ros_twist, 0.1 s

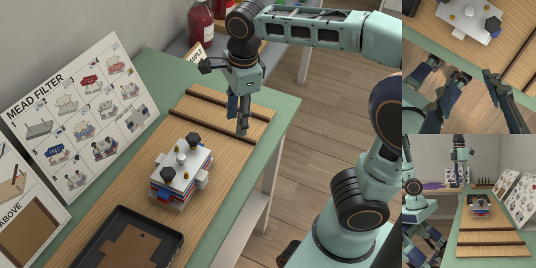R 361 -10 1044, 1 0 -100, 83 -56 0, 52. Base. Camera -52 665 1824, 42 -54 -73, -79 -62 1

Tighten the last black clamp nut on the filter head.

finished: true
